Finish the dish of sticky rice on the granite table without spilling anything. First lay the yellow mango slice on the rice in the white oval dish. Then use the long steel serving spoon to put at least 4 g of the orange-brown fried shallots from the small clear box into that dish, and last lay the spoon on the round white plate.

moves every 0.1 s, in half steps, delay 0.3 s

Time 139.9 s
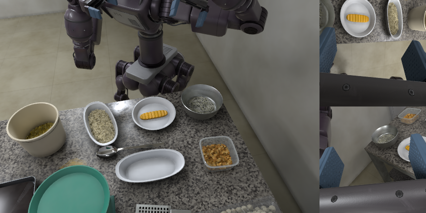C548 R444610479584508446446516418094e393691505 L518602437470573439409458494094e596626481

hold
R501494502e485490501 L501494502
R504478505498500501500e461470509 L504480505498500501500e499496490
R505460509496500501500e444448523 L505460509497500503500e497482486
R506446511497500503500e443432532 L506446511e500466487
R504438507e446422535 L504440507498500501500e499450490
R501444502500500500500e457428540 L501444502e501446496
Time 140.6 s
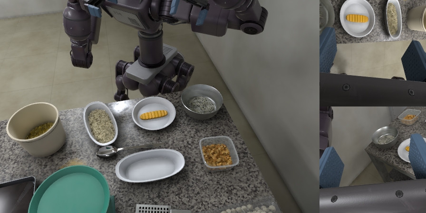C548 R444607480584508446446515417094e390689505 L519600437470572438410457495094e596626480

R499454498e469440544 L497452499e503446503
R499460498e478448546 L500458500e507448508
R500458500e479446545 L500460500e508448512
R497458499e479444545 L499460498e508448512
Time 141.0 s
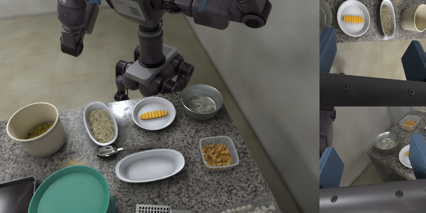C548 R445595481584508446446514417094e379673511 L520588439469571437410457495094e596617478

R497460497e479444545 L497460497e506446511
R496462495e479444545 L496460495502500499500e505446509
R496464493502500499500e478442546 L496464493e504446507
R496472493504500499500e479446549 L496472493502500499500e505450509
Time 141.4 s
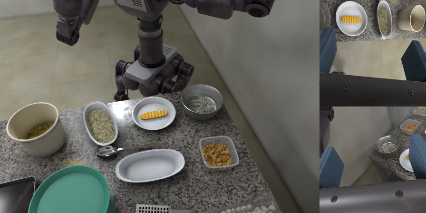C548 R445586481584508446446514417094e375662520 L520579439469571437410457495094e597606480

R496486493e478460548 L496486493502500499500e504464507
R496500493501500497500e481480530 L496498493e499486498
L496504495501500497500e496500493
hold
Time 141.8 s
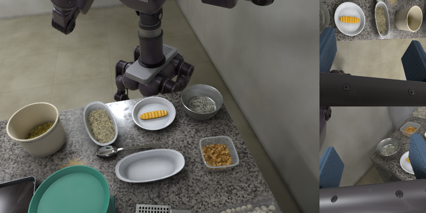C548 R445579480584508446446516417094e371650530 L519572438470572438410457494094e598595482

hold
hold
L501498502
L498500494499500503500
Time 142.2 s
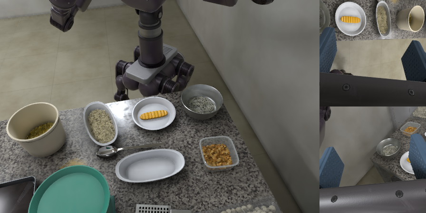C548 R444580478584508447446517417094e368648534 L518573436471574439409459494094e598594482

L497498491
L496494489496498506500
L492494484492496509500
L489496474491494511500
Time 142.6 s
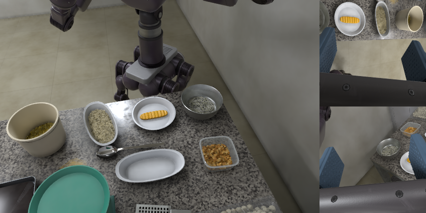C548 R444580479584507447446516417094e368648534 L518573436470573438410457494094e598594482

L489494468490494514500
L487490462486494515500e495510491
L484488459483492518500e494514489
L482486453482492521500e494512489
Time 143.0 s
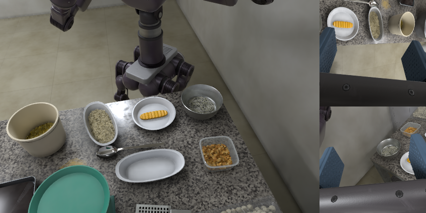C548 R444580479584507447446516417094e368648534 L516572432467568434413452493094e598594482

L481484451480492522500e497510491
Re500498500 L479482450478494522500e492512490
L476480449474496524500e492516490
L476478447473498526500e490514489
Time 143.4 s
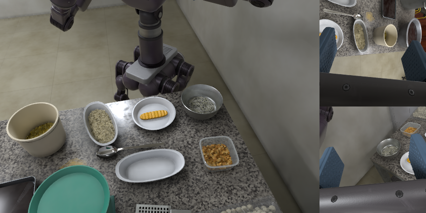C548 R444580479584507447446516417094e368648534 L513569423463555425420440495094e597596480

L474478448470498525500e489516487
L471478451469500526500
L466476455468504524500
L464478462467508522500
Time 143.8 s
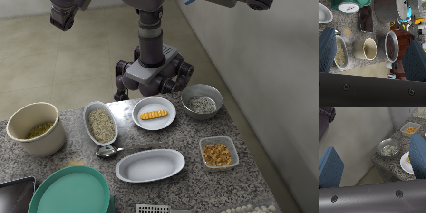C548 R444580479584507447446516417094e368648534 L508565413457534416432427505094e595598478

L457478468465512520500
L452484476464516519500e489522485
L446488485463522517500e483518482
L441494495464526512500e483518482
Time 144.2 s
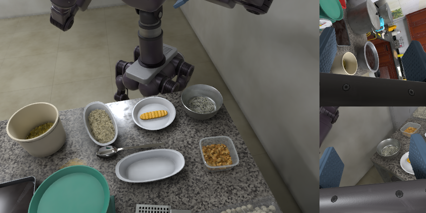C548 R444580479584507447446516417094e368648534 L501560404451508413445420525094e593601475

L434504504467530507500e483518482
L429512514467534503500e481514481
L425524528468540498500e478516480
L419542536470544491500e478516480
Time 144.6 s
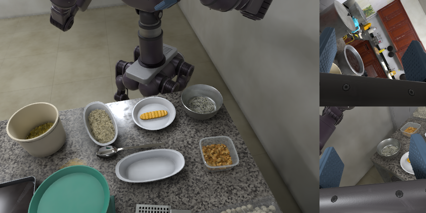C548 R444580479584508446446516417094e368648534 L490559401438481424459425552094e589605471

L417554543472546486500e479512482
L419568553476548481500
L421584561478550474500
L425602559483550468500e476508479
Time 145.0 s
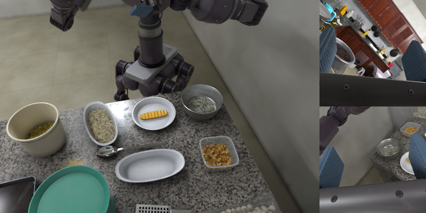C548 R444580479584508447446516417094e368648534 L474565407419469450476440576094e585608467

L433616557485550461500e473508477
L443630557487546456500e473504477
L456636551490542451500e474498479
L470642542492538446500e474496479
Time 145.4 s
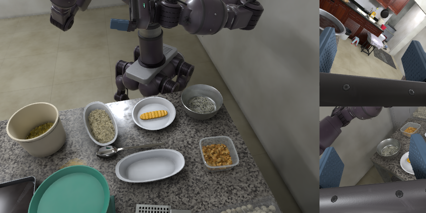C548 R444580479584507447446516417094e368648534 L458583418403482484494454589094e580610463

L482642529491532444500e474494479
L496644518491524442500e474492479
L508638506491520442500e474488479
L520630497491514442500e475486481
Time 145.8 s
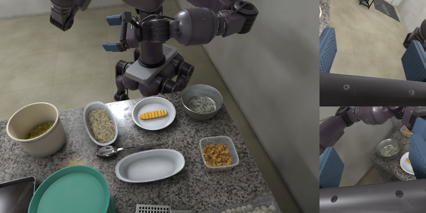C548 R444580479584507447446516417094e368647534 L450611428402516513506460592094e574611458

L528622490491510444500
L537612485490508444500
L544604481490506444500
L551592476488502447500
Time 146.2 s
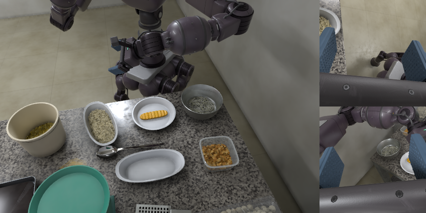C548 R444580479584507447446516417094e368648534 L453639429419554522502464593094e569610454

L554582473487500449500e481482487
L558570472488500453500e481480487
L557560470487498456500e483484489
L555552471488498458500e487488492
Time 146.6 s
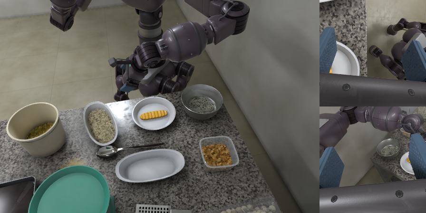C548 R444580479584507447446516417094e368648534 L462659424445581520493472596094e565608451

L553542469487498462500e487488492
L550532472486498467500e487488494
L547526476488496470500e490492495
L538520476489496474500e492492496
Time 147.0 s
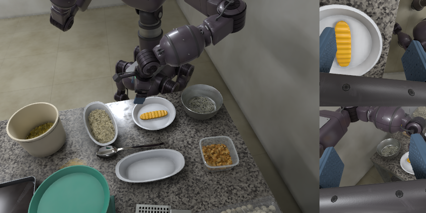C548 R444580479584507447446516417094e368648534 L474671418473595512485484598094e562604449

L533516480493498479500e492494494
L526510485494498483500e494494496
L521506487494498487500e497494499
L514502491495498491500
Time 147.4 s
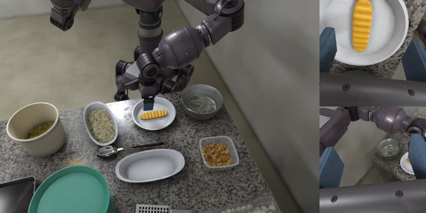C548 R444580479584507447446516417094e368648534 L483676413492600503481495598094e559602448

L508502497
hold
L500502500
hold
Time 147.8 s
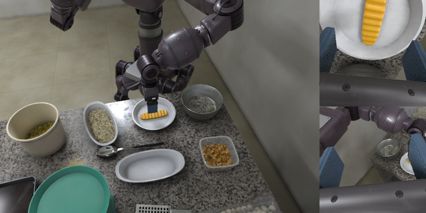C548 R444580479584507447446516417094e368647534 L487677411500600500479500598094e558601447

hold
L500514500500500500489
L500528500500500500469
L500546500
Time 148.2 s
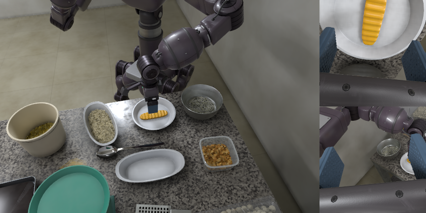C548 R444580479584507447446516417094e368648534 L487678411500600500479500598094e558601447

L497552499500502500468
L498548501
L500534500
L501516502
